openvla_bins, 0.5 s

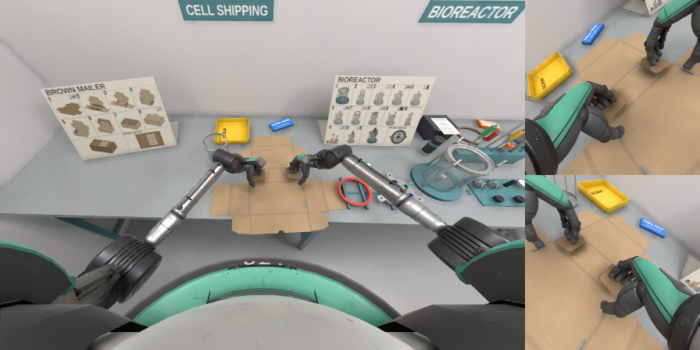R 141 6 721, -20 71 68, -35 -70 63, 50, tips 15 15 124, 23 80 126, 4 80 125, -12 80 122, -28 82 109. L -28 16 721, 21 70 69, -25 72 -65, 51, tips 15 -15 124, 25 -82 126, 4 -80 125, -12 -80 122, -28 -82 109. Base. Head 0 54. Camera 638, 0 -56 -83

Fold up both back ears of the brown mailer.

147 104 95 134 138 116 135 128 128 128 126 128 128 128 128 128 128 128 128 128 128 128 109 105 93 132 117 140 132 128 128 128 124 129 128 128 128 128 128 128 128 128 128 128 128 128 128 128 128
